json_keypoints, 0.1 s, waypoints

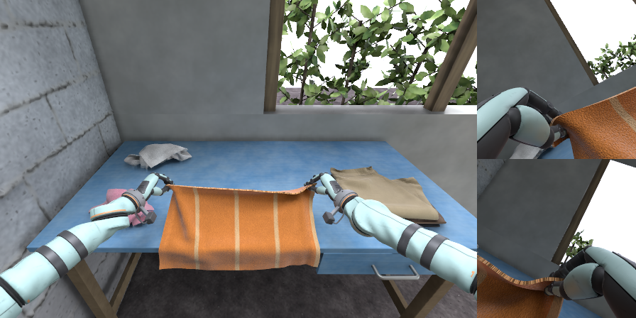R 714 -217 941, 61 44 -66, 73 0 68, 0, tips 13 39 105, 19 44 106, 3 41 105. L 715 215 940, 62 -44 -65, -73 -1 -68, 0, tips 11 -38 103, 19 -45 105, 3 -43 104. Base. Head 0 24. Camera 157 0 1387, 85 0 -53, 0 -100 0
{"right": {"points": [640.9, -270.5, 1019.8, 707.0, -217.4, 934.3, 721.6, -217.4, 948.0], "thumb": [13.3, 38.6, 104.6], "index": [18.9, 44.3, 106.2], "middle": [3.4, 40.8, 105.3]}, "left": {"points": [641.6, 267.6, 1018.6, 708.2, 214.5, 933.4, 722.8, 214.6, 947.1], "thumb": [10.9, -38.1, 102.6], "index": [18.9, -44.6, 105.2], "middle": [2.5, -42.6, 104.1]}, "base": [0.0, 0.0, 0.000], "head": [0.002, 0.422]}

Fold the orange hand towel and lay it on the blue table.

{"right": {"points": [673.4, -270.2, 997.2, 736.8, -217.3, 909.6, 751.8, -217.4, 922.7], "thumb": [19.4, 78.9, 75.6], "index": [13.4, 13.4, 86.6], "middle": [5.3, 26.1, 96.3]}, "left": {"points": [674.6, 267.3, 996.5, 737.9, 214.6, 908.7, 753.0, 214.6, 921.8], "thumb": [18.9, -72.8, 77.9], "index": [15.1, -18.8, 89.3], "middle": [4.6, -31.8, 97.8]}, "base": [-0.2, 0.0, 0.000], "head": [0.005, 0.423]}
